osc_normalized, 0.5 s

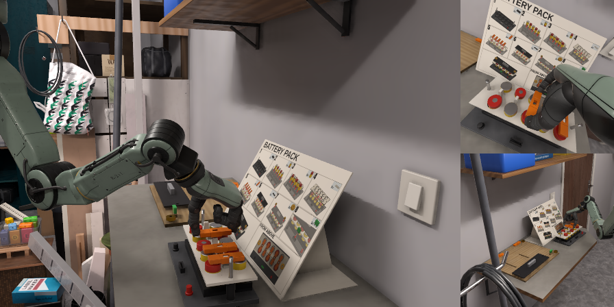R 255 -586 112, 18 19 -97, 72 -69 0, 47, tips 19 11 149, 19 100 150, 8 54 79, -13 51 70. Base. Camera -422 -1006 453, 85 49 -20, 50 -87 2

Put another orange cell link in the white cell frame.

[0.000, 0.003, -0.030, 0.000, 0.000, 0.000, 0.46, 0.000, 0.000, 0.000, 0.000, 0.000, 0.000, 0.000, 0.000, 0.000, 0.000, 0.000, 0.000, 0.000, 0.000, 0.000]
